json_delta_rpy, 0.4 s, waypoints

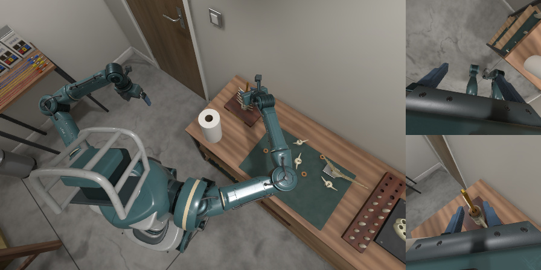R 623 -279 190, 61 45 -66, 59 -81 0, 44. L 418 214 252, 0 0 -100, 0 -100 0, 110. Base. Camera 63 -352 1032, 31 24 -92, 30 -94 -14

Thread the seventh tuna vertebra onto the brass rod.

{"right": {"position": {"x": -69.7, "y": -52.2, "z": 30.7}}, "left": {"position": {"x": -0.1, "y": 0.0, "z": 0.1}}}
